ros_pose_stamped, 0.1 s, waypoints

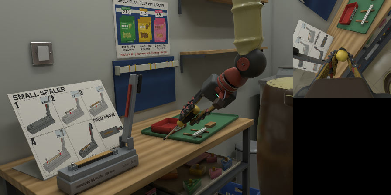R 440 135 152, 72 24 -65, -31 -73 -61, 31. Camera -318 636 380, 90 -41 -17, -42 -90 -5
pose: {position: {x: 0.4400, y: 0.1346, z: 0.1520}, orientation: {x: -0.866, y: 0.274, z: -0.338, w: 0.247}}
gripper: {position: 0.0309}

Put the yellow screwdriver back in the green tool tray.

pose: {position: {x: 0.4766, y: 0.0918, z: 0.1484}, orientation: {x: -0.864, y: 0.280, z: -0.345, w: 0.236}}
gripper: {position: 0.0216}
